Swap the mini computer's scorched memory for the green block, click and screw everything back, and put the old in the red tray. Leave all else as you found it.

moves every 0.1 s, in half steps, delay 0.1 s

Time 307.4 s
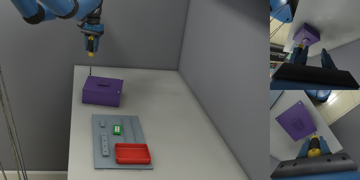C523 R466633658501600503403500524032e446568579 L467624684542579456581489558044e401593643

R503506499498384495500
R504506500498382495500
R504506502500382496500
R504506502500382496500
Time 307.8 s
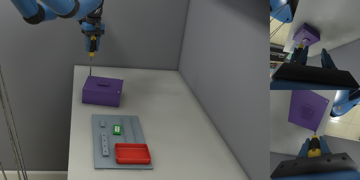C523 R466633658500600503419502441032e447567579 L467624684542579456581489558044e401593643

R502506501500382496500
R501506503501384494500
R501506503501384494500
R501506503500382496500
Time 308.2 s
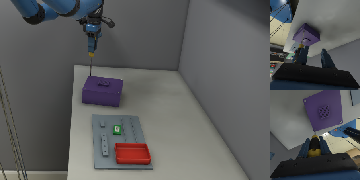C523 R466633658500600503493503400032e447566580 L467624684542579456581489558044e401593643

R501506503500382496500
R498506504500382496500
R499504502500392496500
R499496502500436496500
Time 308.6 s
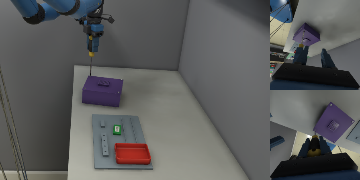C523 R466633659500600503572502431032e447564581 L467624684542579456581489558044e401593643

R500488500501492498500
R501484498502550501500
R502492496501592503500
R502498496501608503500
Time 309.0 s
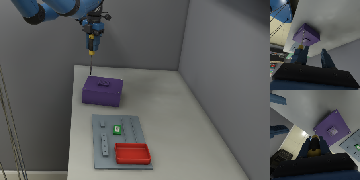C523 R466631659501600503579501438032e446566580 L467625684542579456581489558044e402593643

R502498496501612503500
R500498496500612504500
R499500497500612504500
R499500497501612503500
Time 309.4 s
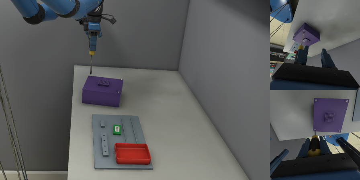C523 R467631658501600503507503400032e447567579 L467624684542579456581489558044e402593643

R499500497501612503500
R497498497501614503500
R497498497501614503500
R497498497501612503500
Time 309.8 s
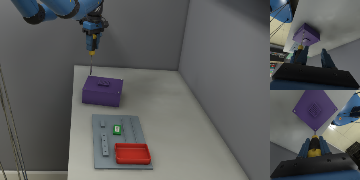C523 R466631658501600503429503430032e446568579 L467624684542579456581489558044e402593643

R498498499502612505500
R498500499502612505500
R496500498501612503500
R496500500501612503500
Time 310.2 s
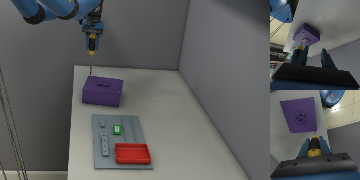C523 R466631658501600503400500507032e446568578 L467624684542579456581489558044e401593643

R497498501501612503500
R497498501500614504500
R497498501501614503500
R499500502503612503500
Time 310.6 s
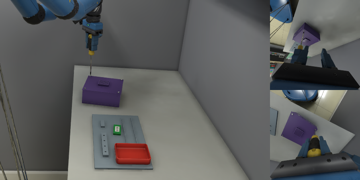C523 R465631658501600503440498580032e446568579 L467624684542579456581489558044e402593643

R498500504503612503500
R499498502501614503500
R499498502501606503500
R500498500501564503500
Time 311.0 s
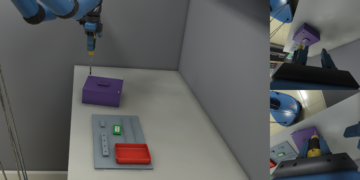C523 R465631659501600503522497598032e446567579 L467624684542579456581489558044e401593643

R500498500500522500500
R500500500500504500500
hold
hold
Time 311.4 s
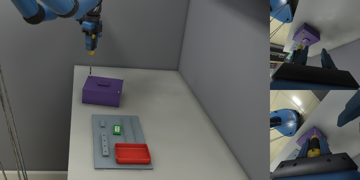C523 R465631659501600503549497587032e446567579 L467624684542579456581489558044e401593643

R500508500500506500500
R500518500500502500500
R501512498501458498500
R500506496499410497500
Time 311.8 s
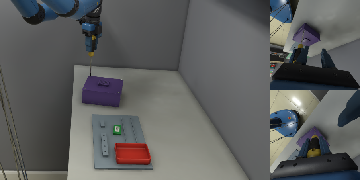C523 R465633659501600503550497586032e446566580 L467624684542579456581489558044e402593643

R500506496499388497500
R502506496497384497500
R502506496497384497500
R502506496499384497500
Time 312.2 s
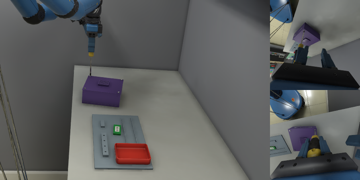C523 R465633658501600503477497597032e446567579 L467624684542579456581489558044e401593643

R502506496500384496500
R502506496500384496500
R503506497498382495500
R505506498497382497500
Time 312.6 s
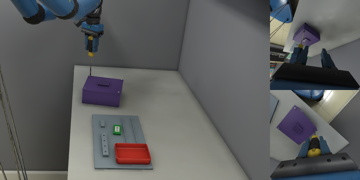C523 R465633658501600504411499545032e446568578 L467624684542579456581489558044e401593643

R504506500497384497500
R504506500498384495500
R503506499500384496500
R504506502500384496500
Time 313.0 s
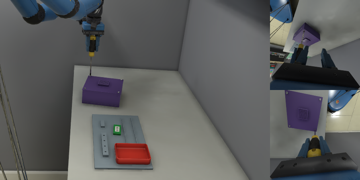C523 R466633658500600503408501460032e447567579 L467624684542579456581489558044e401593643

R502506501498382495500
R501506503500382496500
R501506503500384496500
R501506503500384496500
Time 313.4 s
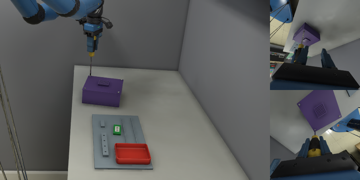C523 R466633658500600503472503404032e447566580 L467624684542579456581489558044e401593643

R499506502500384496500
R499506502500382496500
R499506502500382496500
R499504502500392496500
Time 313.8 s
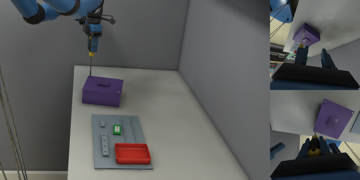C523 R466633659500600503556502417032e447565580 L467624684542579456581489558044e401593643

R499496502499438497500
R500486500501492498500
R501486498502546501500
R500494496501584503500
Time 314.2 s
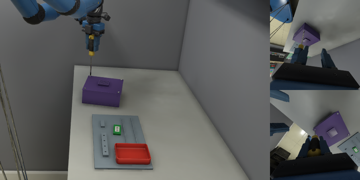C523 R466632659501600503587501450032e447565580 L467624684542579456581489558044e401593643

R502496496501600503500
R502498496501602503500
R501500498501602503500
R499500497500604504500
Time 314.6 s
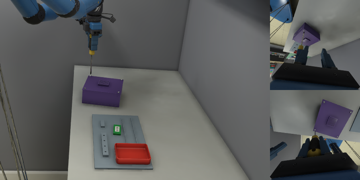C523 R467631659501600503534503406032e447567579 L467624684542579456581489558044e402593643

R499500497500604504500
R500502496501596503500
R499510497499564502500
R498516499
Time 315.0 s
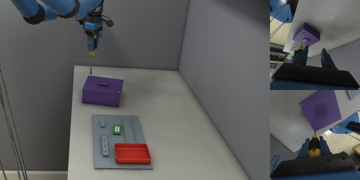C523 R467631658501600503459503409032e447567579 L467624684542579456581489558044e402593643

R500510500501472498500
R502506501499430497500
R502506501499410497500
R502506501499406497500
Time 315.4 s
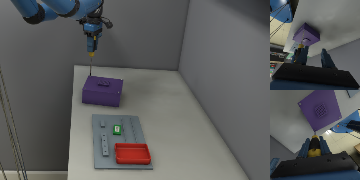C523 R466633658501600503472503404032e447566580 L467624684542579456581489558044e401593643

R501506503500406496500
R499506502500406496500
R499506502500404496500
R499506502499412497500
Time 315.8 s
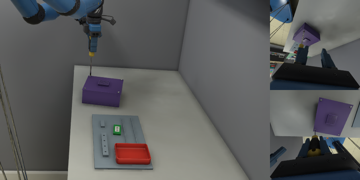C523 R466633659501600503540502409032e447565580 L467624684542579456581489558044e401593643

R500506500499444497500
hold
hold
hold
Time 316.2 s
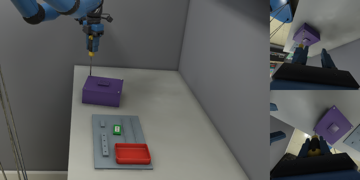C523 R466633659501600503574501433032e447564581 L467624684542579456581489558044e401593643

R501492498500502500500
R501480498500514500500
R503474497502552501500
R505478493504592502500
